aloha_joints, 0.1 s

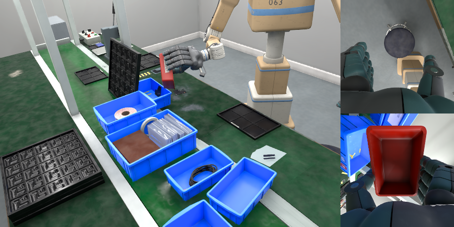R joints -11 24 111 -56 -80 41, 389 -620 1046, 28 -95 -15, 63 7 77, 109, tips 0 -71 180, 43 64 183, 14 64 183, -14 64 183, -43 64 183. L joints 49 13 54 14 -102 97, 654 242 958, 0 0 -100, 0 -100 0, 156, tips 0 97 180, 43 -93 183, 14 -93 183, -14 -93 183, -43 -93 183. Torso joints 644. Camera 1718 -424 1617, -83 -14 -54, -11 99 -9
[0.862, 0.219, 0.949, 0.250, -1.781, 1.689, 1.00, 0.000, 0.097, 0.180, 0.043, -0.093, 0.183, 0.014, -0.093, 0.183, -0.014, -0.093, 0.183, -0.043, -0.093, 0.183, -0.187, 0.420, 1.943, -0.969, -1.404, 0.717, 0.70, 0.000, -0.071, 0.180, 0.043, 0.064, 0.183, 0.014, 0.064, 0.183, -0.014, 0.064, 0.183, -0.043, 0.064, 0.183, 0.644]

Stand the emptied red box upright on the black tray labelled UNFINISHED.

[0.861, 0.218, 0.950, 0.251, -1.782, 1.690, 1.00, 0.000, 0.097, 0.180, 0.043, -0.093, 0.183, 0.014, -0.093, 0.183, -0.014, -0.093, 0.183, -0.043, -0.093, 0.183, -0.106, 0.373, 1.981, -0.813, -1.491, 0.681, 0.61, 0.000, -0.055, 0.181, 0.043, 0.057, 0.183, 0.014, 0.057, 0.183, -0.014, 0.057, 0.183, -0.043, 0.057, 0.183, 0.644]
